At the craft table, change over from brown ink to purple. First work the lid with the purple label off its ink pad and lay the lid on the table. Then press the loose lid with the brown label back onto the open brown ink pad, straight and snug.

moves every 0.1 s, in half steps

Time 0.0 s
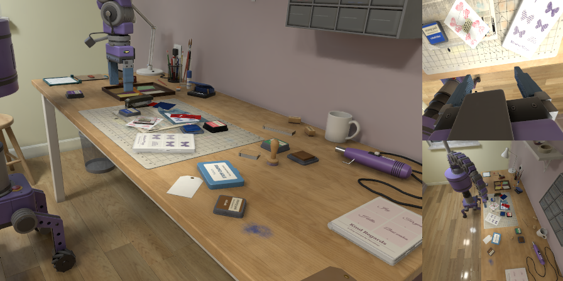C521 R430566527500600500563500422094e388462539

R498496500500500500487
R493496507
R486498516
R474500533500502500500
R462502553
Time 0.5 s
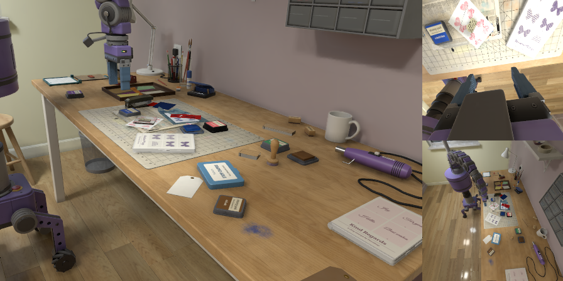C521 R427567532500600500562500422081e387460542

R447504573500504500500
R440504584
R433506591500504500500
R433506593502504502500
R433506593502506502500
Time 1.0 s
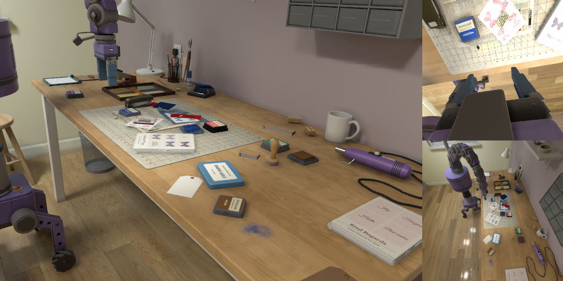C521 R410569554500600500559500419081e383453561

R431508591
R435506591500504500500
R435506593500504500500
R429508593500506502500
R433508591
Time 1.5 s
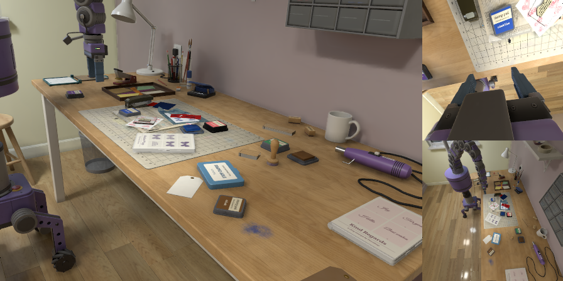C521 R392572579500600499555500417081e377451582

R433506591502504502500
R435506591502504500500
R431506591500506500500
R433508591
R431510591502504502500
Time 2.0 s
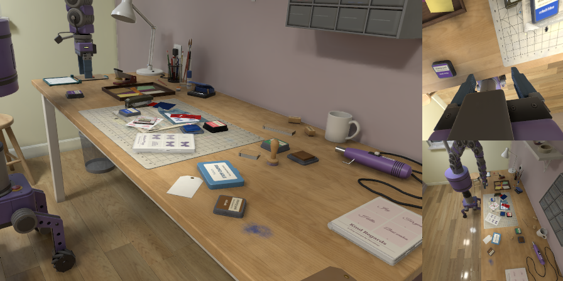C521 R374575603500600499552499415081e369452603

R435510591502504502500
R432510589500504502500
R430514589500506500500
R432516589
R434518589502504500500
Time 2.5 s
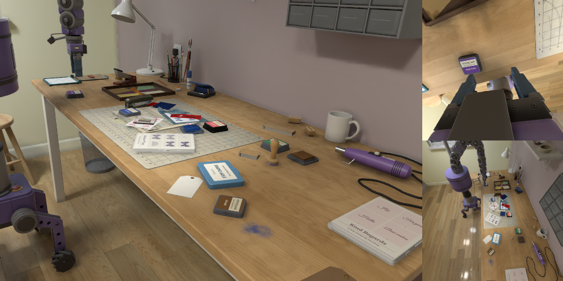C521 R357579627501600499548499412081e359456625

R438524586
R442532582
R454534566
R467536544
R479526525
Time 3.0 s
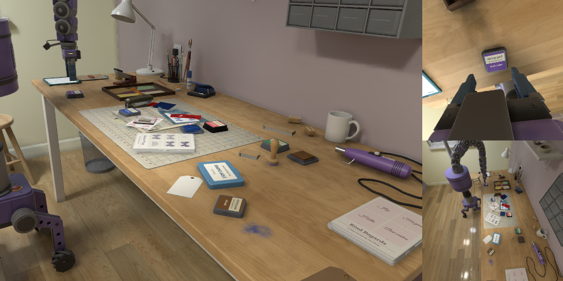C521 R344588644501600499547499412081e349465644

R491512511
R496504502
hold
R500498498
hold
hold
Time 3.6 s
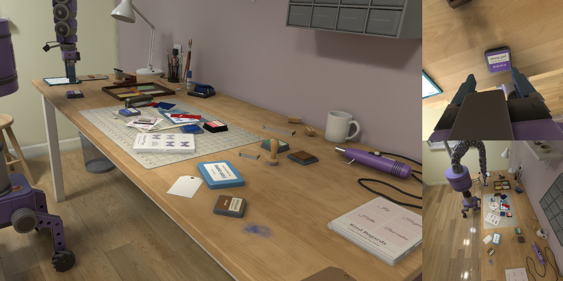C521 R343590646500600500547500412081e349467645

hold
hold
R500496496
hold
R500496496
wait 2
R507506495
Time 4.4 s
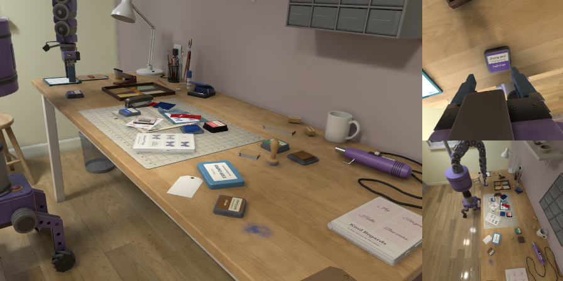C521 R344589645501600500548500412081e349467645

R515518492
R525538489500498502500
R529554488
R523558491
R509550495
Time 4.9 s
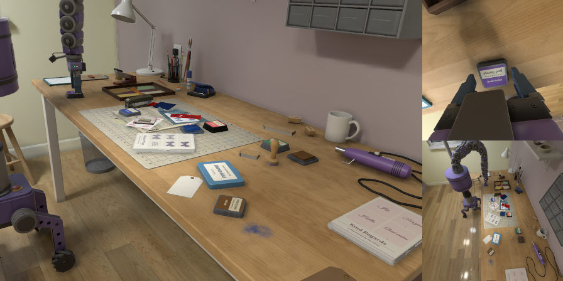C521 R349602643499600500548500412081e356478643

R502530498
R502512498
hold
R500498498
hold
hold
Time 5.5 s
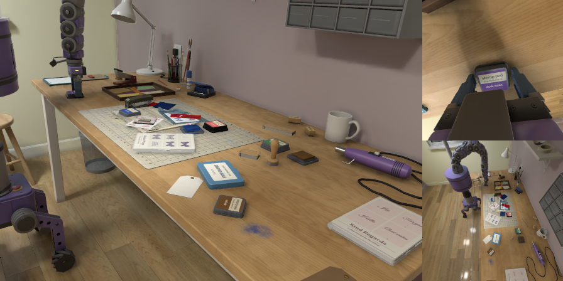C521 R349605643499600500548500412081e358483642

hold
R500498498500500500482
hold
hold
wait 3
R500502498
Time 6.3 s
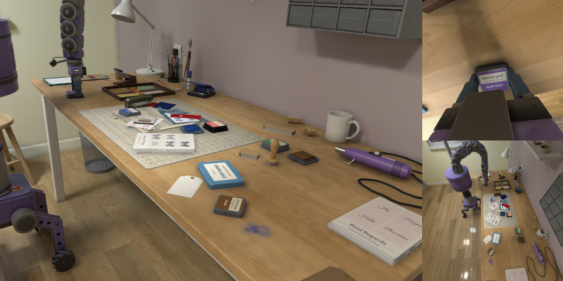C521 R349605643499600500548500412067e358483642

R500510498
R500516498503500496500
R500520498506500487500
R500520496508500483500
R500518496512498480500
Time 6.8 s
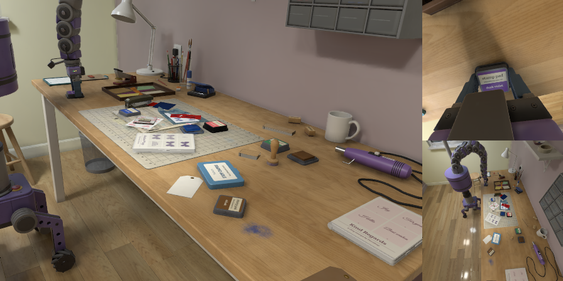C521 R349606643506600503548500412067e358485638

R500518496513498478500
R498518496511500478500
R498514498508500485500
R498510498505500493500
R498506496
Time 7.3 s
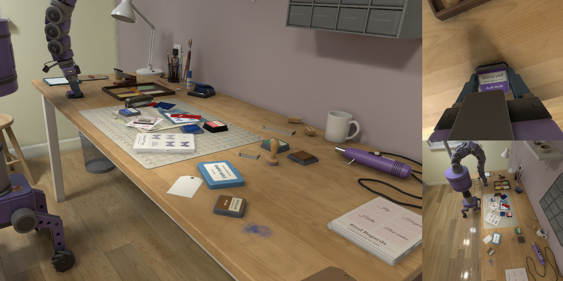C521 R350605643521597512549500413067e358489627

R498498496
R498496496
R498496498
hold
hold
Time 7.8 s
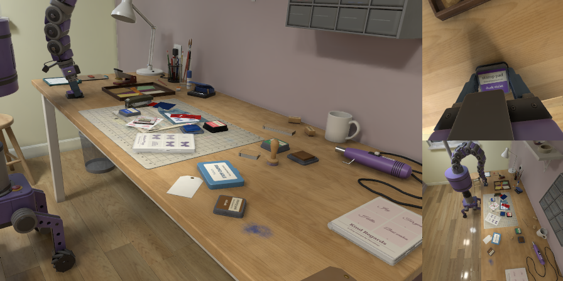C521 R349605643521597512549500413067e359489626

hold
hold
hold
R498498500
hold
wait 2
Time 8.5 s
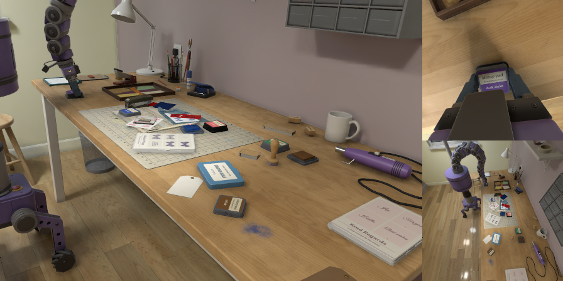C521 R349605643521597512549500413067e358489626

R500486500
R501472496
R512460480
R523456461
R540468437502500498500
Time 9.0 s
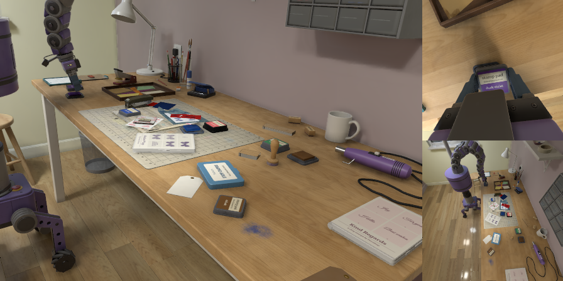C521 R353597638522597512549500413067e360482621

R556490416
R558512414500500496500
R549530425e536532417
R531542454e525548444
R512544480e509546479
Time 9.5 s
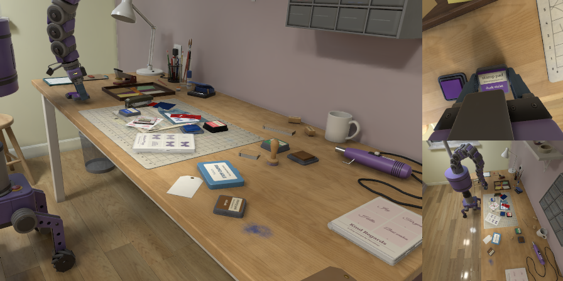C521 R365603621523596513549500413067e370487599

R500528498e504534500
R496512500e500514502
Re500504502
hold
hold
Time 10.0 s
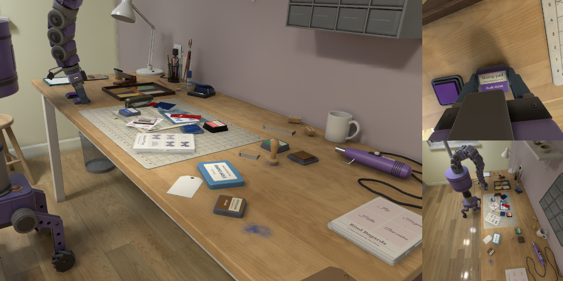C521 R365606621524596513549499413067e370491599

hold
R498500500500500500514
hold
hold
R498498500
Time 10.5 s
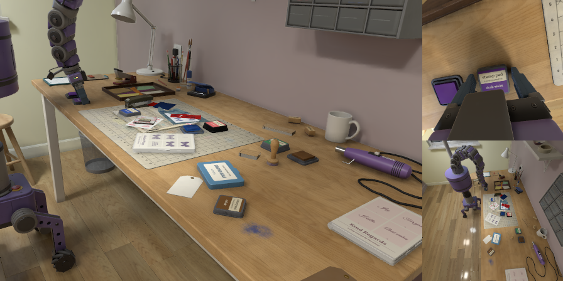C521 R365607621523596513549500413081e370492599

hold
hold
R498486500
R498472500
R498450498500498500500
R499432492500492500500
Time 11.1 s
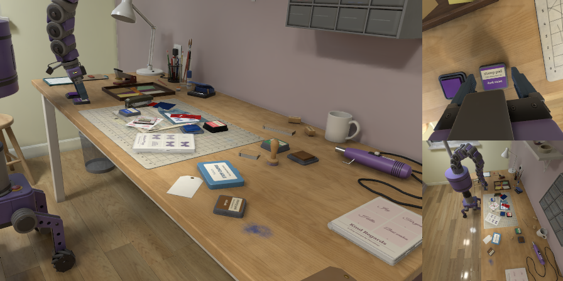C521 R365599621523596513550500414081e370486599

R505420473496482502500
R509424446493472507500
R514448420491466507500
R518474399489464507500
R521490391489466507500
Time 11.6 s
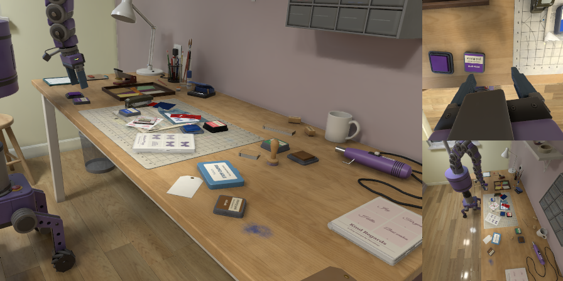C521 R368586602515598511572497431081e370466589

R520498389489466507500
R520500389489466507500
R523498390489464507500
R519498391489464509500
R520498389489466507500
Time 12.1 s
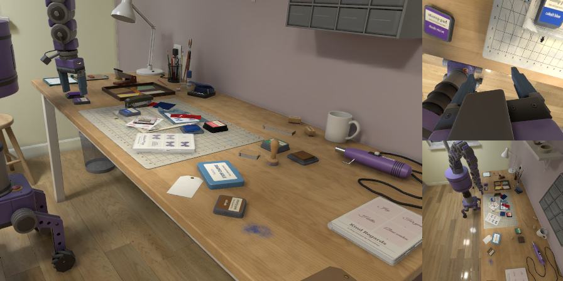C521 R374586573505600506590498457081e374463567

R521498393489468505500
R516498401489470505500
R516498421490478503500
R511498442494488503500
R506496467
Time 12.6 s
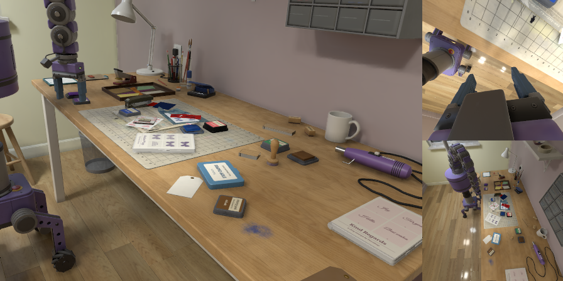C521 R379586552500600501597500475081e374463551

R502496484
hold
hold
hold
B500499500
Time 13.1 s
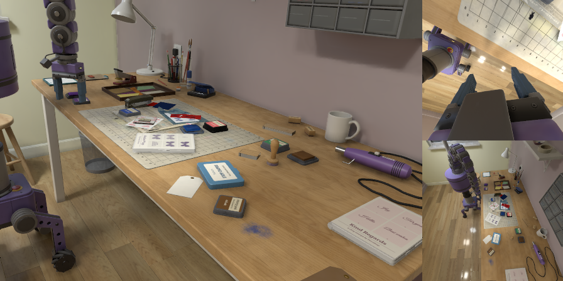C521 R379586551500600500597500475081e374463550

B501494500
B502488500
B502481500
B503475500
R501500494 B504469500
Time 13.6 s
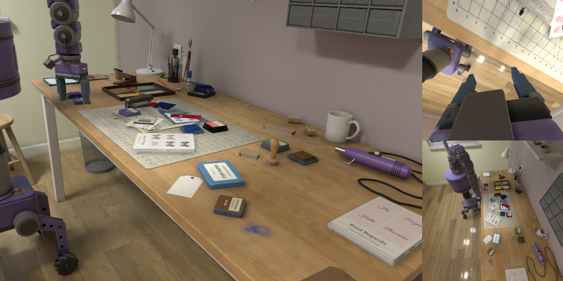C521 R385586545500600500597500475081e380463544

B505464500
B505459500
B505455500
B506449500
B507445500
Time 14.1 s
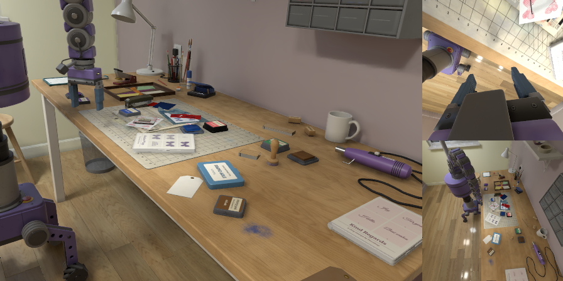C521 R403586528500600500597500475081e396463528

B508441501
B508437501
B508434500
B508431500
B509429500
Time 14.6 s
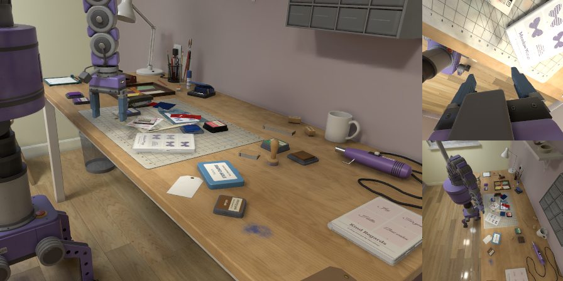C521 R428586503500600500597500475081e421463504

B509428500
B509427500
B509427500
B510426500
B510427500
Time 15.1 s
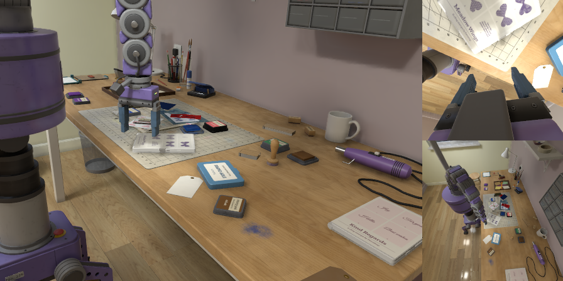C521 R457586475500600500597500475081e449463476

B509428500
B508430500
B508432500
B508435500
B508439500
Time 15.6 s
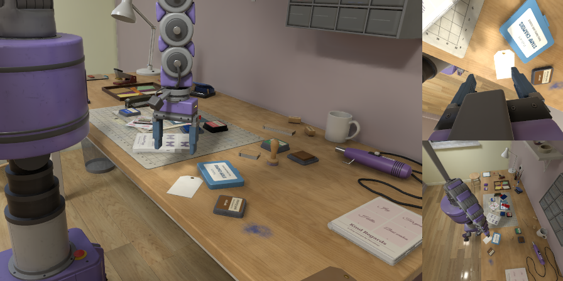C521 R484586449500600500597500475081e476463450

B508442501
B507446501
B506450500
B506455500
B505460500
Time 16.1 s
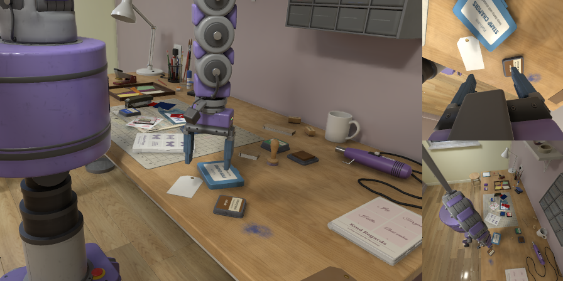C521 R504586430500600501597500476081e497463431

B504466500
B503472500
B503478500
B502483500
B501490500
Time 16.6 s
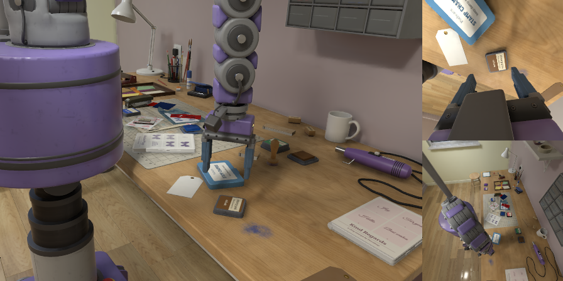C521 R513586421500600500597500476081e507463421

B501496500
hold
hold
hold
hold
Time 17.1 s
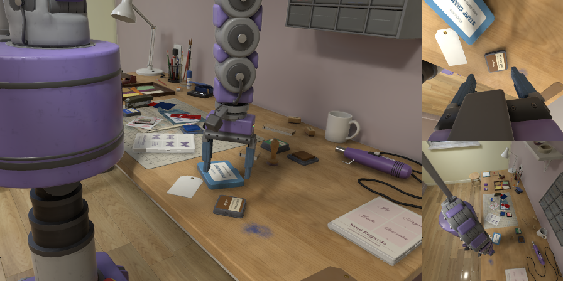C521 R513586421500600500597500476081e508463421

hold
R500506498
R502516498
R506534499
R508550499500498500500
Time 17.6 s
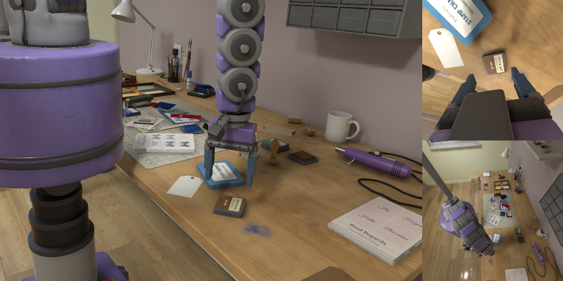C521 R514592421500600500597500476081e510467420

R508562499
R506564499500498500500
R502554500
R502536500
R498518500
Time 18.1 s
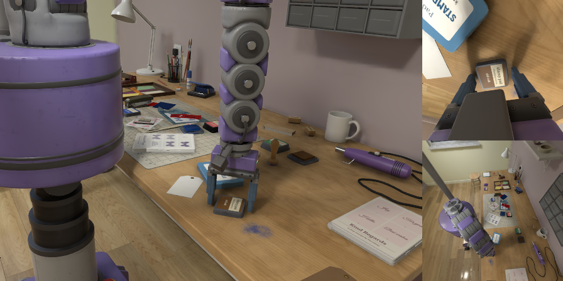C521 R516606421499600501597501477081e515483419

R496506500498500498500
R498500500
hold
hold
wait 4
R496496502
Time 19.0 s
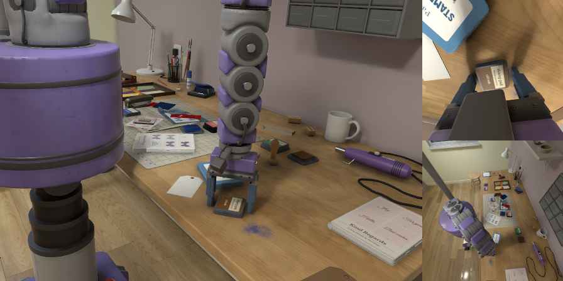C521 R516607421500600500597500477081e515484421

hold
hold
hold
R498498500500500500477
hold
hold
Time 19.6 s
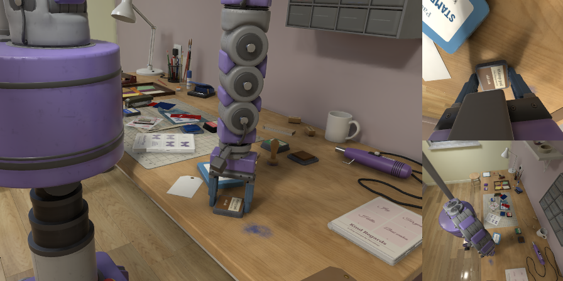C521 R516607421500600500597500477068e515484421

hold
hold
hold
R498490500
R500480504
R505462509
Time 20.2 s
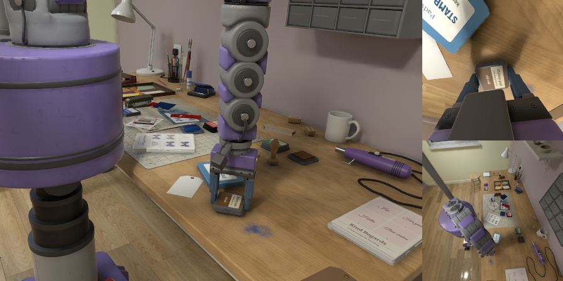C521 R516604421500600500597500477067e515482421

R510440515500502500500
R519424526502510500500
R533418542502518500500
R544432561500524502500
R560454575500526500500
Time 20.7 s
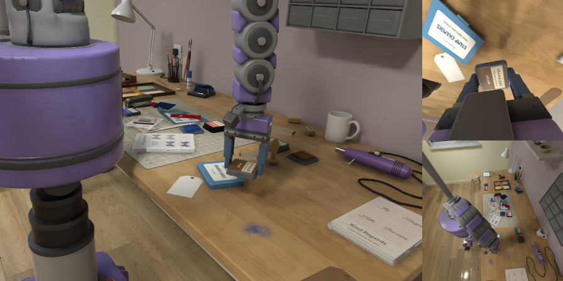C521 R525586432500600500593500463067e514465429

R565476583500526500500
R567490584502526500500
R567496586502524500500
R569496586500524498500
R569496584500526498500
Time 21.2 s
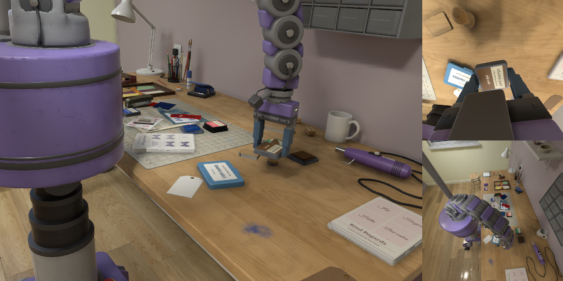C521 R544585455500600500582500443067e521465450

R565498585500526500500
R567498584500526498500
R569496584500526498500
R567498584502526498500
R567498582502524498500
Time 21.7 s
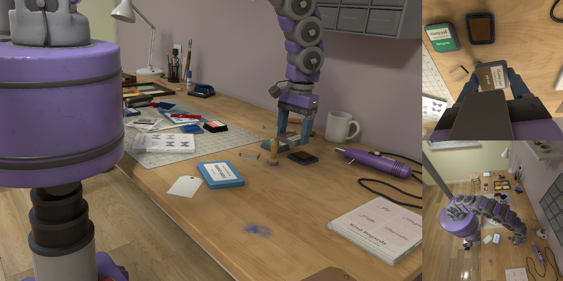C521 R562585479499600500566500425067e527473469

R564506579500522498500
R559524573500518498500
R547536557500512498500
R526542533
R508536513
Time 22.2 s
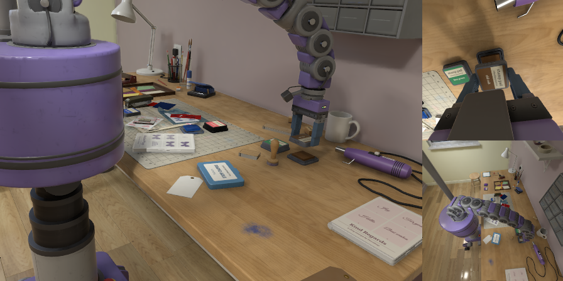C521 R574593494499600500557500418067e531489482

R502520502
R498508498
hold
hold
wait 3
R498506502
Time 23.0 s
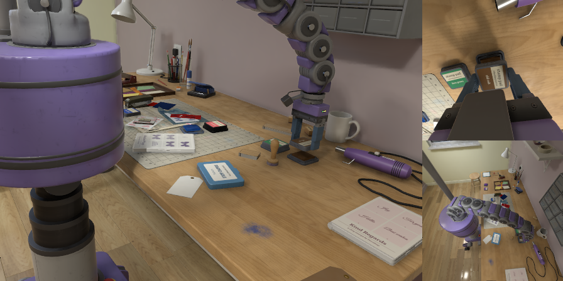C521 R575595494500600500557500418067e531493482

R500516504
R503524506500498500500
R503526506
R502522504
R500516502
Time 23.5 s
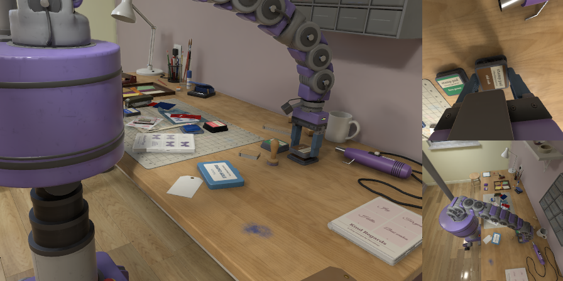C521 R576602495499600500557500418067e532500482

R498506500
R496500500
hold
R498496500
hold
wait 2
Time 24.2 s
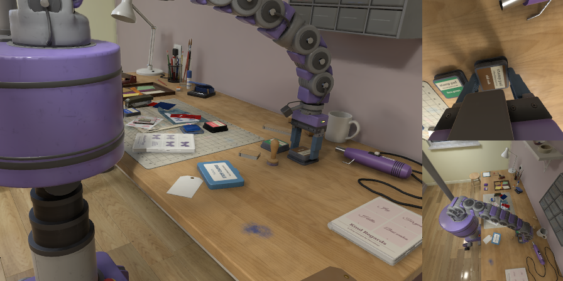C521 R576603495500600500557500418067e532502482

R498498500
R500500502
R500500502
R498500500
R498502500
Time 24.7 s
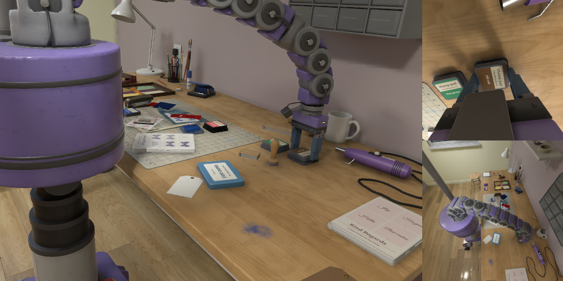C521 R576604495499600500557500418067e532503482

R498504500
R498508500
R498510500
R498516500
R498522500
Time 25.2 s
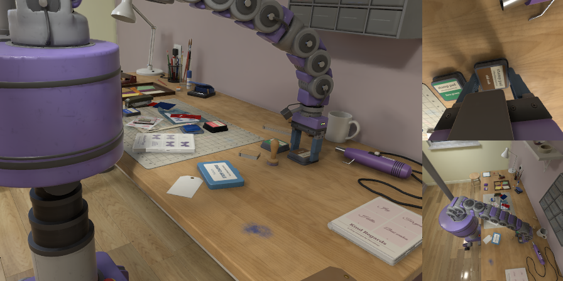C521 R576605496500600500557500418067e532505482

R498528500
R498534500
hold
hold
hold
